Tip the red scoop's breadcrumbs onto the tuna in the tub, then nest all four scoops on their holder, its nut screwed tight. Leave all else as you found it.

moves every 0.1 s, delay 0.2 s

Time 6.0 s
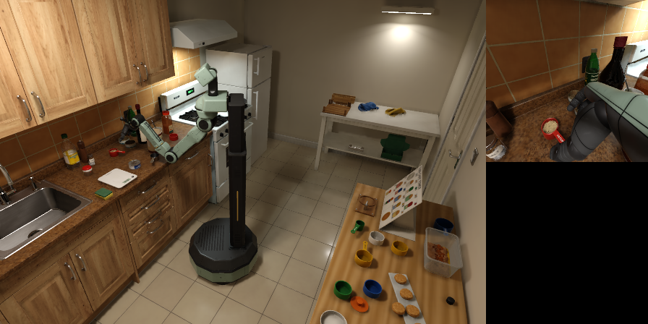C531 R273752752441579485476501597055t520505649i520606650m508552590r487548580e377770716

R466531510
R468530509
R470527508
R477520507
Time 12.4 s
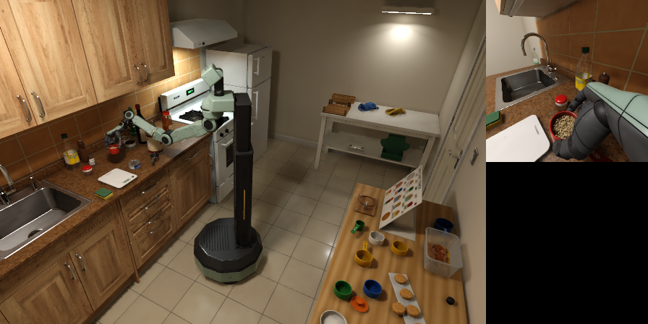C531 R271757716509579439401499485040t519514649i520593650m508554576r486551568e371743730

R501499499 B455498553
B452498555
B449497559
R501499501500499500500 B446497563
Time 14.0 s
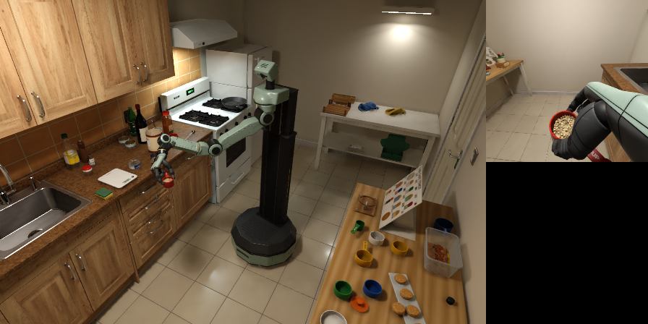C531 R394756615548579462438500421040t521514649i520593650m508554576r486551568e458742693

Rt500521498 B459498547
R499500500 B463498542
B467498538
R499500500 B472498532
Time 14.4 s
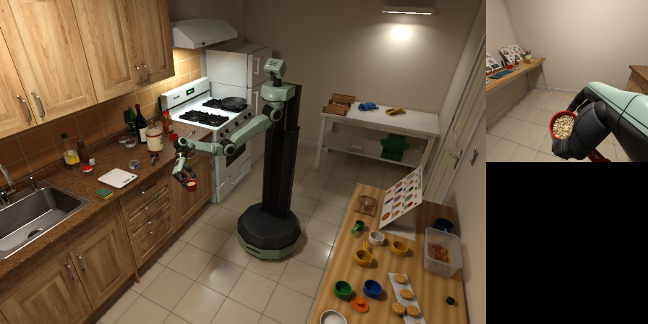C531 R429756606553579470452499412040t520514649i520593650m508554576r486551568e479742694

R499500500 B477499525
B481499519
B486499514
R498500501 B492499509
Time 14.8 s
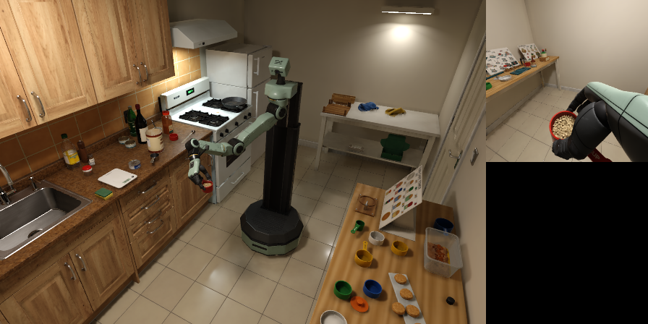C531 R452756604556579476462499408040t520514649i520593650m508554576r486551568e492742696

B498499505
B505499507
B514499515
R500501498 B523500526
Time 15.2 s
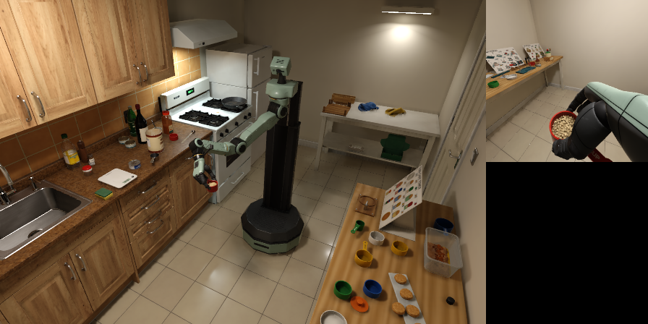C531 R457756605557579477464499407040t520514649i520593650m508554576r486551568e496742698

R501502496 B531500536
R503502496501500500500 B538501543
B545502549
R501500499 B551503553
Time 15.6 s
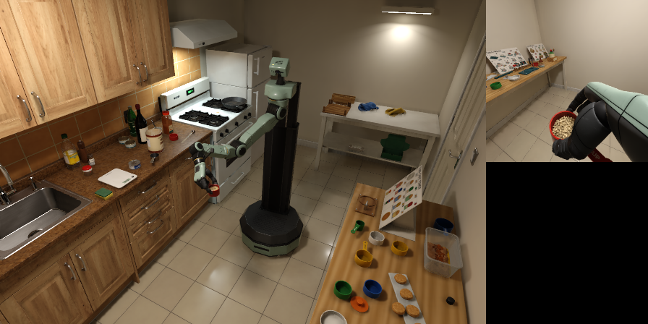C531 R462756591558579480469499405040t519514649i520593650m508554576r486551568e496742686

B555503556
R501500498 B558504558
B560504560
B561504559
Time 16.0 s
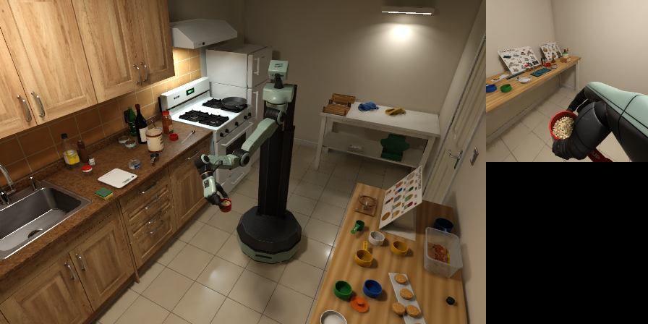C531 R482756556560579489482500402040t519514649i520593650m508554576r486551568e502742655

B560504557
B557504554
B553504550
B549504544
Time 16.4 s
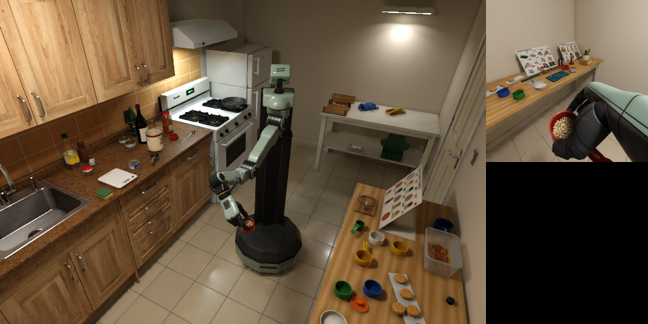C531 R513757518561579500500500400040t519514649i520593650m508554576r486551568e515742618

R500498502 B544503537
B536502530
R498499502 B528502524
B520502516
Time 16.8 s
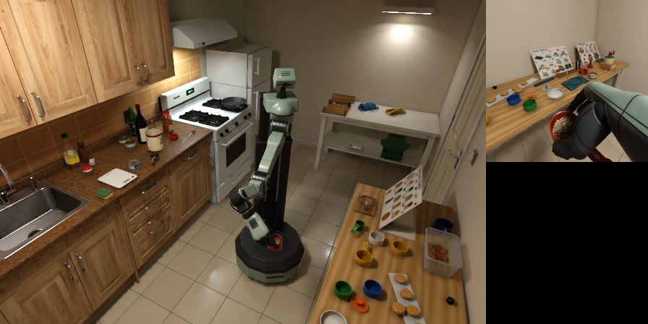C531 R543757491560579509515500401040t519514649i520593650m508554576r486551568e530742591

R498498502 B511502507
hold
R498498502
hold
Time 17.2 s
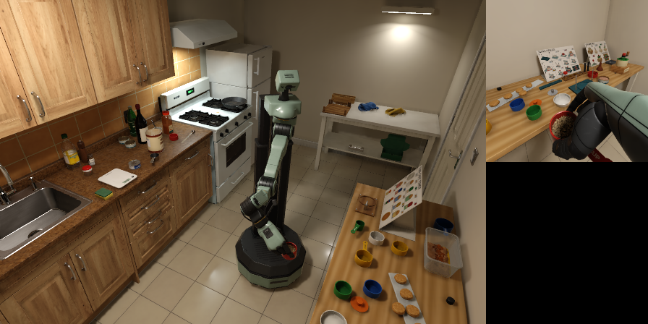C531 R555757480560579512520500402040t519514649i520593650m508554576r486551568e537742580

hold
hold
hold
hold
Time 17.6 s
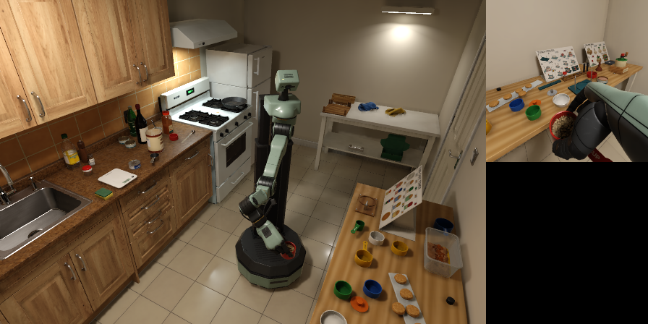C531 R554756481560579512520500402040t519514649i520593650m508554576r486551568e537742580

hold
R500499500 B500500500
R501496500e500496500
R500490500e500490500
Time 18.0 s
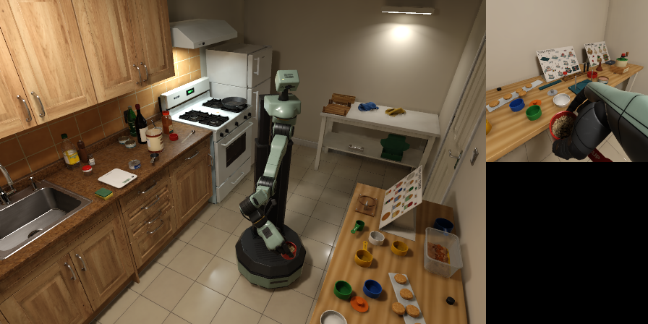C531 R555756481560579512520500402040t519514649i520593650m508554576r486551568e537742580

R500485500e500485500
R500481501e500482500
R500477501e500479500
R500474500e500476499
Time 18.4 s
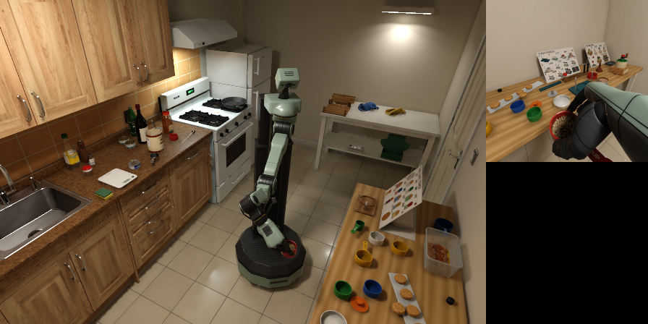C531 R555753481560579512520500402040t519514649i520593650m508554576r486551568e537738580

R500475500e500476499
R500476500e500477499
R500478500e500479500
R500478500e500479500
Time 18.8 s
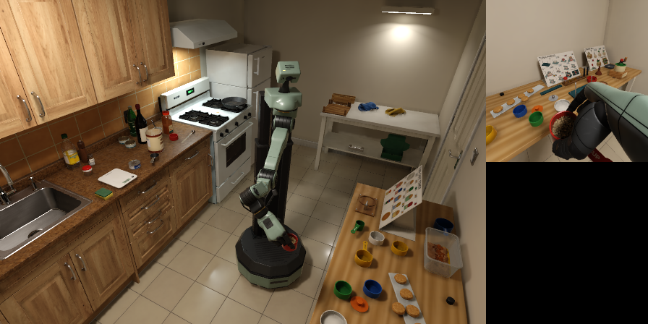C531 R555742481560579512520500402040t519514649i520593650m508554576r486551568e537728580

R500479500e500479500
R500480500e500480500
R500481500e500481500
R500480500e500481500
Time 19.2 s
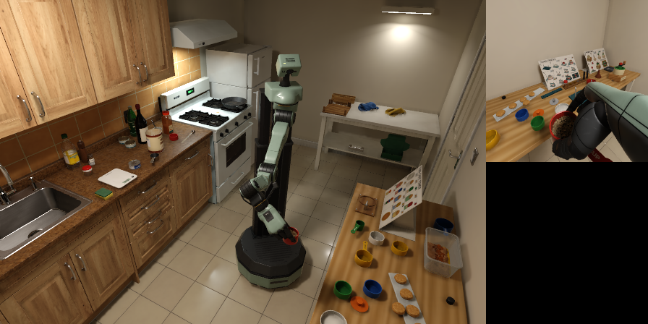C531 R555732481560579512520500402040t519514649i520593650m508554576r486551568e537719580

R500480500e500481500
R500481500e500481500
R500482501e500481500
R500479501e500480500
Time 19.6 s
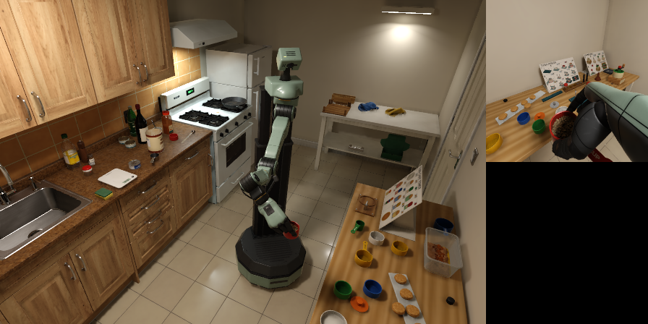C531 R555724481560579512520500402040t519514649i520593650m508554576r486551568e537710580

R500479500e500479500
R500480500e500479500
R500479500e500479500
R500479500e500480500
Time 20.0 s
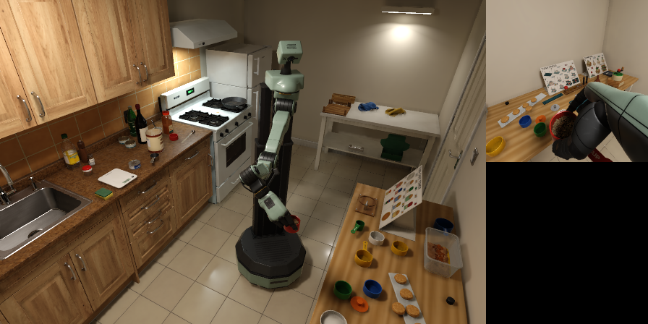C531 R555715481560579512520500402040t519514649i520593650m508554576r486551568e537701580

R500480500e500481500
R500481500e500481500
R500483500e500482501
R500486501e500483501
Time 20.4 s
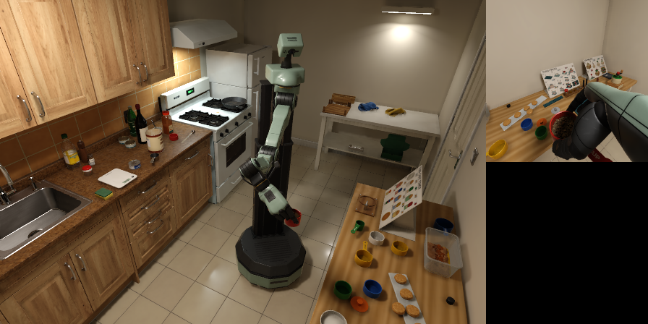C531 R555706481560579512520500402040t519514649i520593650m508554576r486551568e537692580

R500491501e501488501
hold
hold
hold
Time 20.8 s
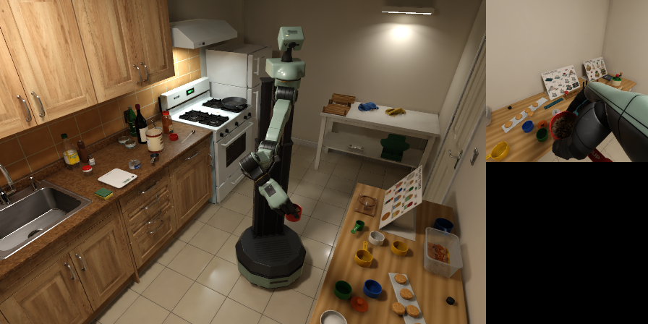C531 R555700481560579512520500402040t519514649i520593650m508554576r486551568e537685580

hold
hold
hold
B503500501
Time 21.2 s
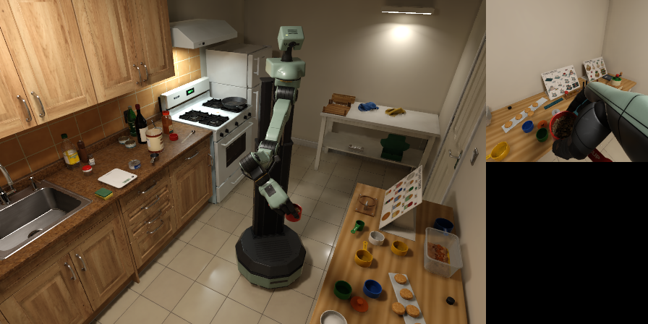C531 R555700481560579512520500402040t519514649i520593650m508554576r486551568e537685580

B510500503
B518500504
B524500505
B531500506
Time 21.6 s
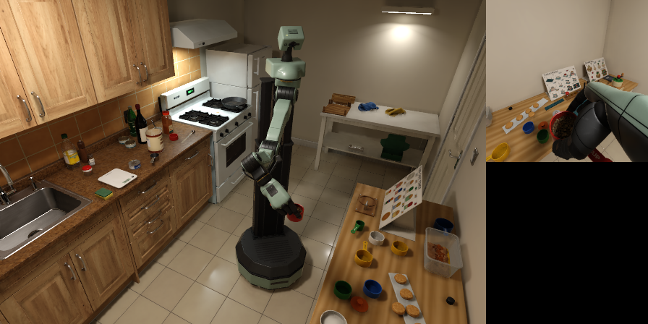C531 R557699479560579512521499402040t519514649i520593650m508554576r486551568e538685578

R501500498 B538500508
B544500511
B548500514
B553500516
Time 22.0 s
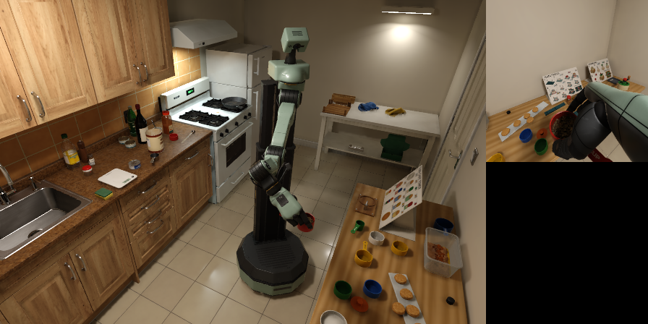C531 R566700464560579514524500403040t519514649i520593650m508554576r486551568e544685564

B557501518
B559501519
B561501518
B563501519
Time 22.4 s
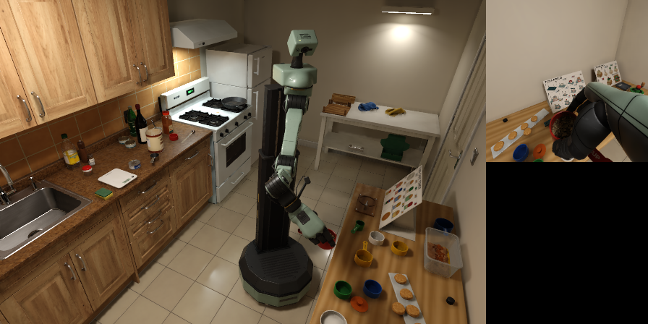C531 R582700440559579517529500404040t519514649i520593650m508554576r486551568e554685540

Rt502521497 B563501520
B561501519
B560501518
B558501518
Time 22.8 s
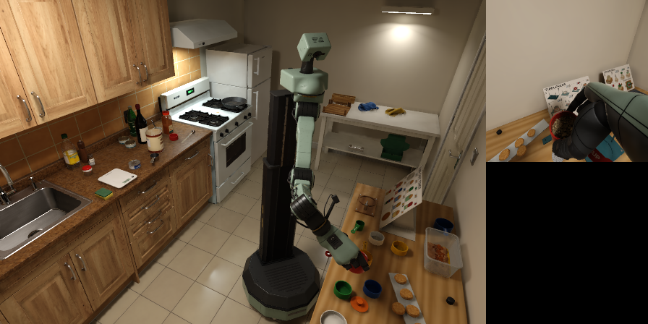C531 R602700414558579521534500406040t519514649i520593650m508554576r486551568e568685513

B554501517
B549501515
B545500513
B539500512
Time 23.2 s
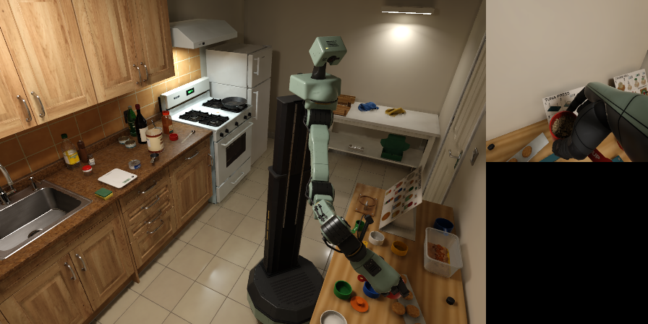C531 R621700392556579524539500408040t520514649i520593650m508554576r486551568e582685488

B533500512
B526500510
B519500506
B512500504
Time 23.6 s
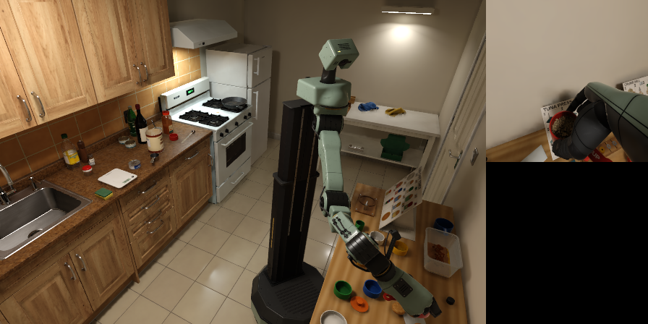C531 R635700378555579526543500410040t520514649i520593650m508554576r486551568e593685472

hold
hold
hold
hold
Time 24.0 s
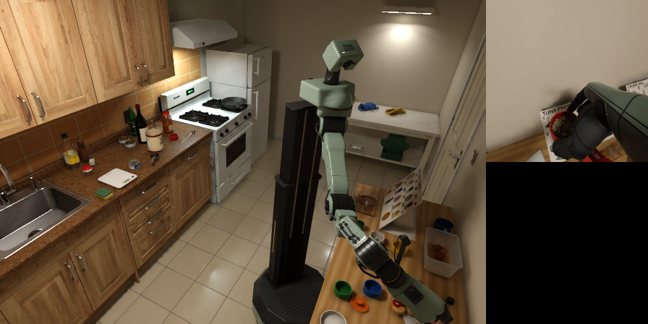C531 R638700374555579527543500410040t520514649i520593650m508554576r486551568e596685466

hold
hold
R500500500
hold
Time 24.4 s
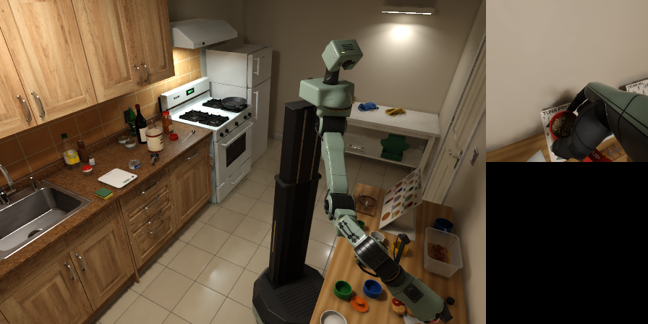C531 R638700375555579526543500410040t520514649i520593650m508554576r486551568e596685466

hold
R506503507500498500500
R514508515500495500500
R522514524500492500500
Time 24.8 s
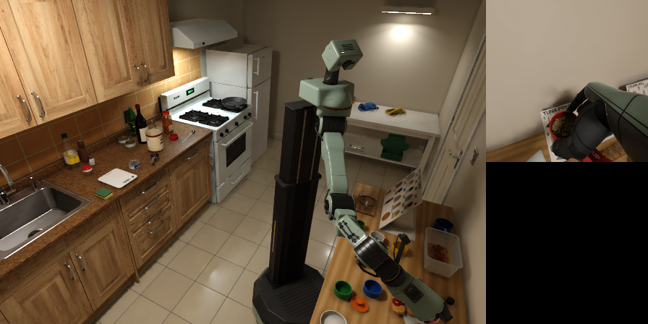C531 R638700375555579527544500410040t520514649i520593650m508554576r486551568e596685466

R528517531500490500500
R531519535500489500500
R531519536500488500500
R531519536500488500500
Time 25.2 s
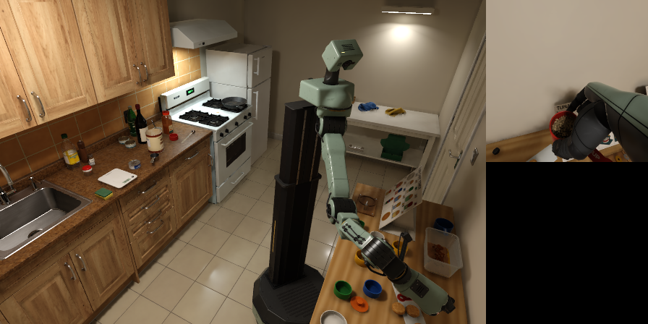C531 R648707387551579533555500416040t520514649i520593650m508554576r486551568e601693471

R531520536501488500500
R531520536501488500500
R532519536500488499500
R532519536500488499500
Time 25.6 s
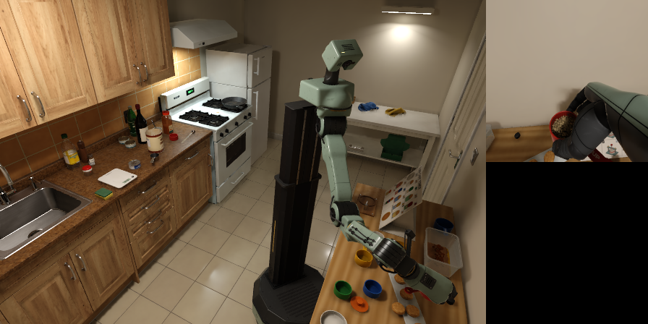C531 R662716403544580541569500427040t520514649i520593650m508554576r486551568e607703478

R532520536501488500500
R532520536501488500500
R532519536500488500500
R531519536500488500500
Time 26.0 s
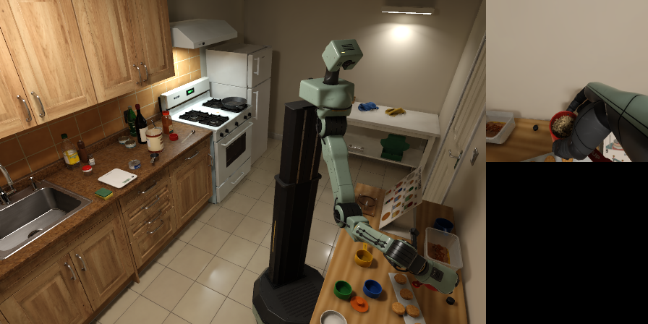C531 R676724420536580549581499441040t520514649i520593650m508554576r486551568e615711485

R531519537500488500500
R532520537500488500500
R532519536500489499500
R532519536501489499500
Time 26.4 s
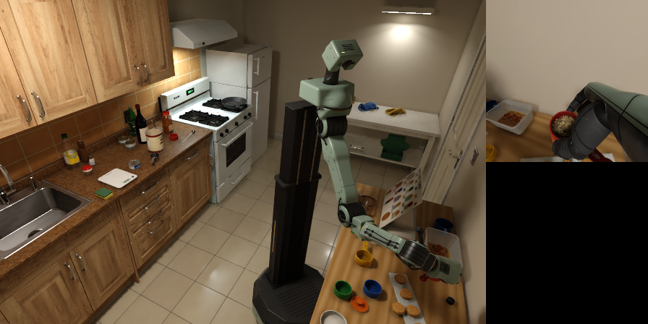C531 R690733436526580554590500457040t520514649i520593650m508554576r486551568e622716492

R531519536501488500500
R531520536500488500500
R532519536499489500500
R532519537500489500500
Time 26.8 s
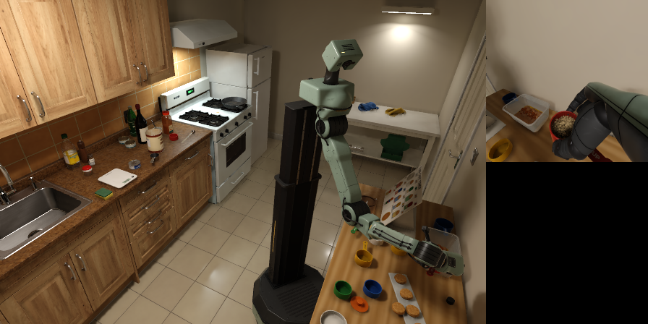C531 R704742452516580558597500474040t520514649i520593650m508554576r486551568e629719499

R531519537500489499500
R531520536500489499500
R532520536500489500500
R532519536500489500500
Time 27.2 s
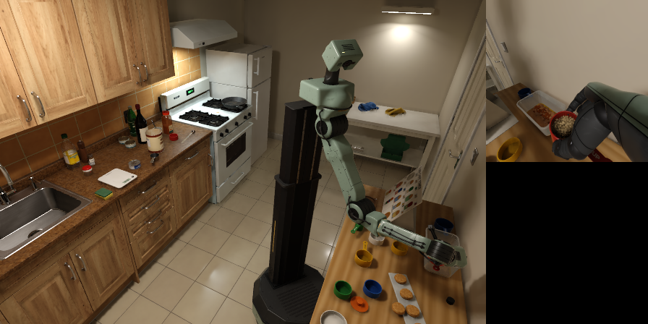C531 R717751469506580560600499491040t520514649i520593650m508554576r486551568e637720504

R531519537500489499500
R530518535499489499500
R528516532499490500500
R521512524500493500500
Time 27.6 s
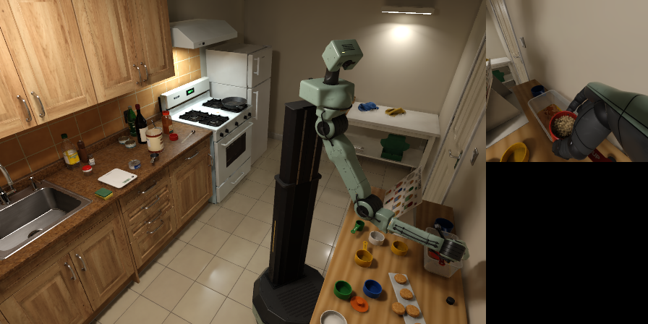C531 R731760485495579560600499509040t520514649i520593650m508554576r486551568e646718508

R514508516500496499500
R507503507
hold
hold
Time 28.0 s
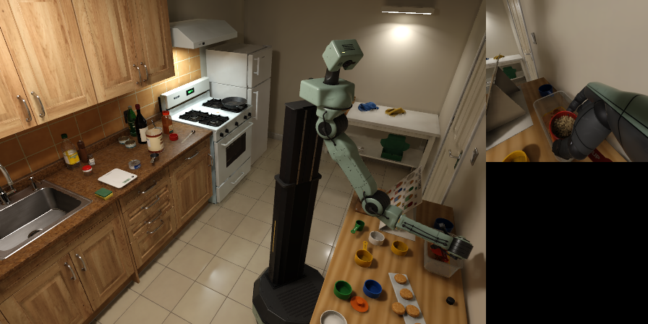C531 R740765495489580559598499519040t520514649i520594650m508554576r486551568e654714509

R499500500500500500500
hold
hold
R501499500496500499500
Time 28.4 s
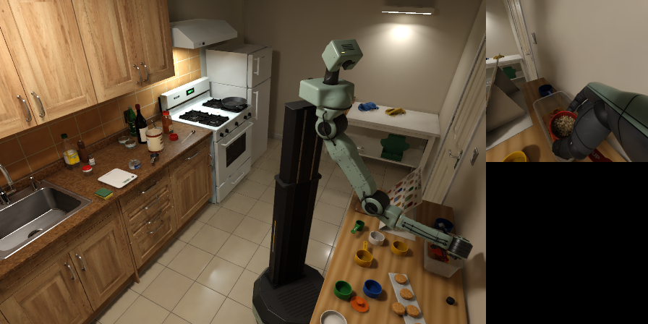C531 R739765495489580559598499519040t520514649i520593650m508554576r486551568e654714510

R501498500492500498500
R503499499488499498500
R507501497484499497500
R511501495482499496500
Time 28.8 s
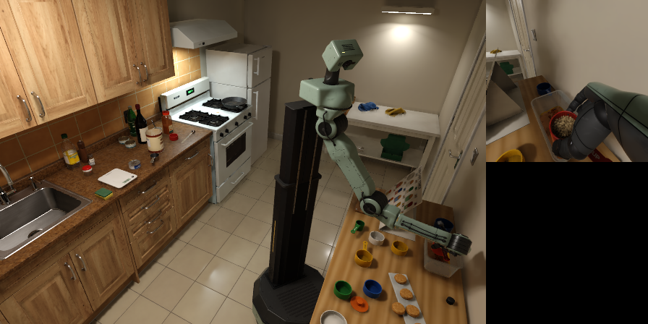C531 R740765494491585552598499520040t520514649i520593650m508554576r486551568e653716512

R513502495482498496500
R514503494481498496500
R514502495481499496500
R512500497482500495500
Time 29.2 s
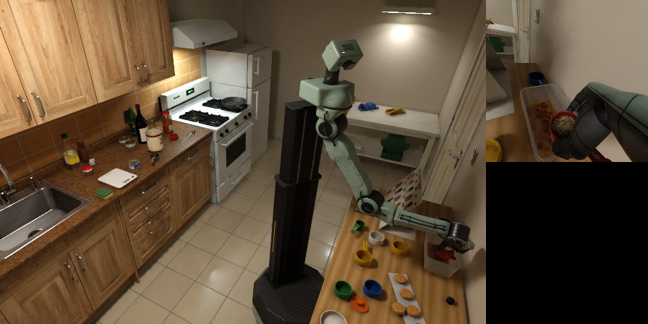C531 R745766491495596528598499522040t520514649i520593650m508554576r486551568e653719517

R510499499482499495500
R507499501481500495500
R504500504481500496500t500521498
R501500506482500496500
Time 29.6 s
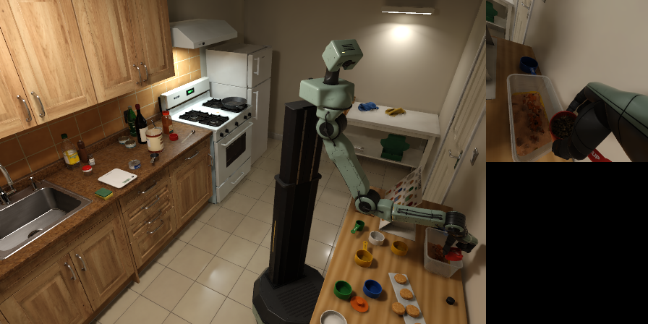C531 R751767488501600500597499523040t520514649i520593650m508554576r486551568e652723523

R499500506482500495500
R498502506483500496500
R498503506483500496500
R499503506484500496500
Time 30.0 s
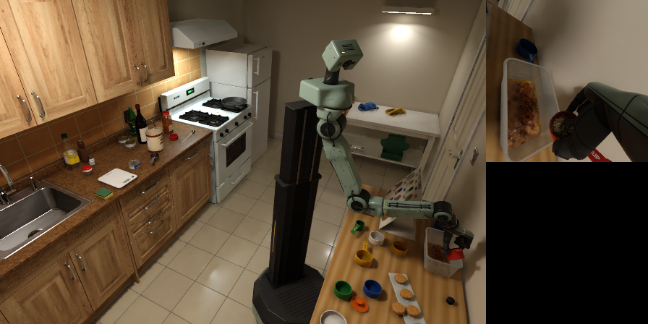C531 R751767489507596473597499523040t519514649i520593650m508554576r486551568e646729533

R498503506485500496500
R498502505486500497500
R498502505486500497500
R499502505486500497500
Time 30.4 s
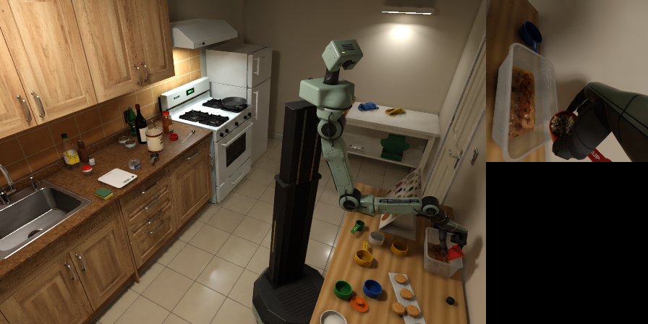C531 R751768491512586451597500523040t519514649i520593650m508554576r486551568e639734541

R499502506486500497500
R499502506486500496500
R498502505486500496500
R498502505486500497500
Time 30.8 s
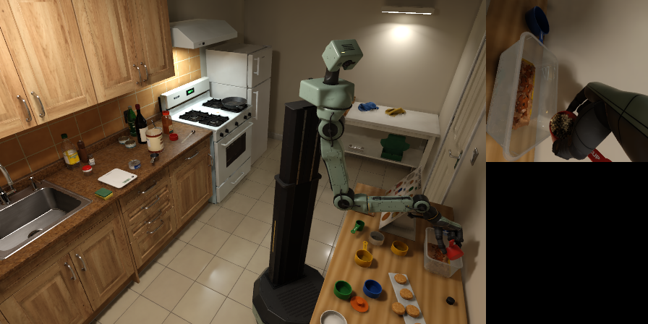C531 R751768492516573434597500523040t519514649i520593650m508554576r486551568e634737547

R498503506486499497500
R499502505486499497500
R498502505487500497500
R499501505487500496500
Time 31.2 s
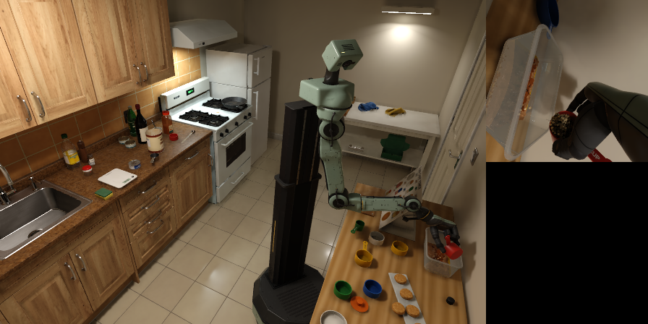C531 R750768494519557420597500524040t519514649i520593650m508554576r486551568e628739551

R498501505486500496500
R499501505486500497500
R499501505486500497500
R499502504486500497500
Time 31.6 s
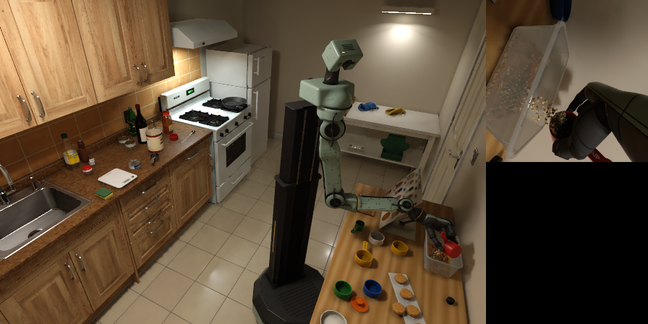C531 R749768496522538410597500523040t519514649i520593650m508554576r486551568e624740554

R499502504487500497500
R499501503489500497500
R499500502491500498500
R499500501
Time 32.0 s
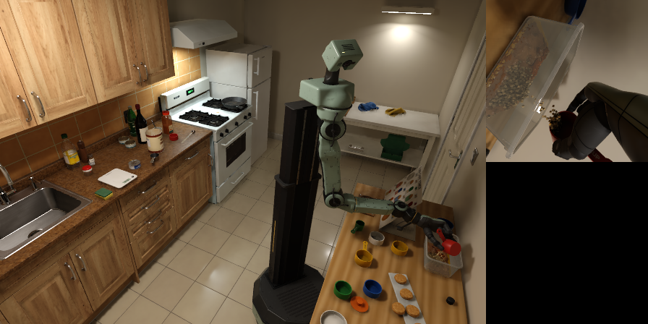C531 R749768497523519405597500523040t519514649i520593650m508554576r486551568e623740555

hold
R500500500
hold
hold
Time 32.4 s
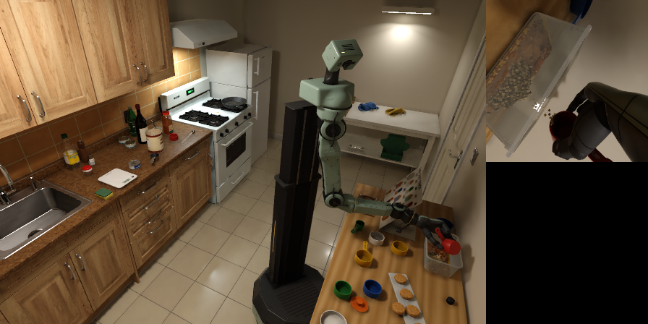C531 R749768498523513404597500523040t519514649i520593650m508554576r486551568e623740555

hold
hold
hold
hold
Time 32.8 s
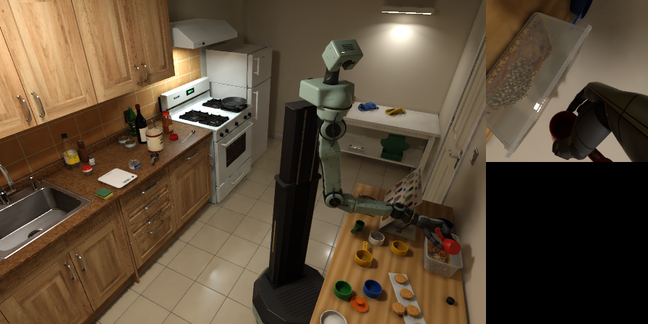C531 R749768498523513404597500523040t519514649i520593650m508554576r486551568e623740555

hold
hold
hold
hold
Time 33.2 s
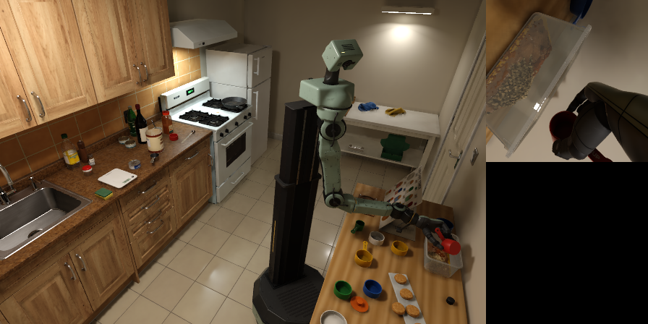C531 R749768498523513404597500523040t519514649i520593650m508554576r486551568e623740555

hold
hold
hold
hold
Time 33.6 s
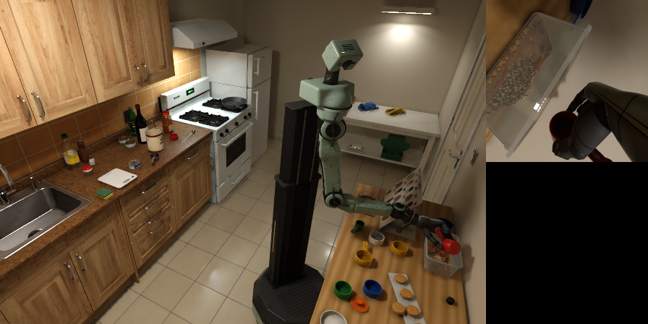C531 R749768498523513404597500523040t519514649i520593650m508554576r486551568e623740555

hold
R495494501502501501500
R490490503505501501500
R484492505510502502500
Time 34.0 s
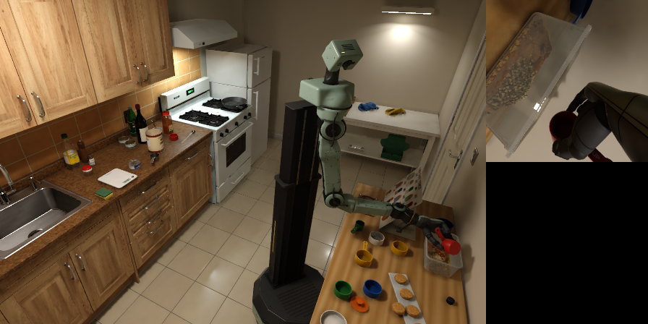C531 R749768498523514404597501523040t519514649i520593650m508554576r486551568e623740555

R479495506513503503500
R475497507516504503500
R472499507519505503500
R470500506521505504500
